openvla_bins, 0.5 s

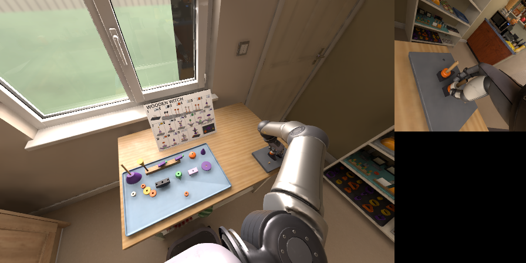R 446 112 770, 11 57 82, 81 43 -41, 16, tips 12 25 104, 20 52 105, 5 55 105, -9 35 51. Base. Head -23 49. Camera 721, 0 -66 -75

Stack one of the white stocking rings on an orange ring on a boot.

127 127 126 128 128 128 75 127 120 129 129 134 129 128 132 128 128 128 128 128 128 128 128 128
